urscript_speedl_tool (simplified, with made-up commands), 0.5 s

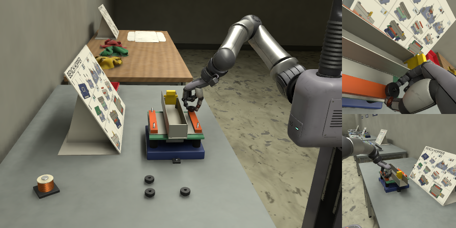R 88 413 1070, 2 100 -1, -90 2 44, 10, tips 13 24 104, 13 55 104, 6 36 62, -9 34 55. Base. Camera 522, 1 38 92, 100 -4 0

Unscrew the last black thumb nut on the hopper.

speedl(in_tool([0.002, 0.005, 0.002, 0.01, -0.01, -2.05]), a=5)
rq_move(255)
set_thumb([0.004, 0.016, -0.011])
set_index([0.005, -0.016, -0.015])
set_middle([0.000, 0.000, -0.007])
set_ring([0.000, 0.000, -0.005])
set_base([0.000, 0.000, 0.000])
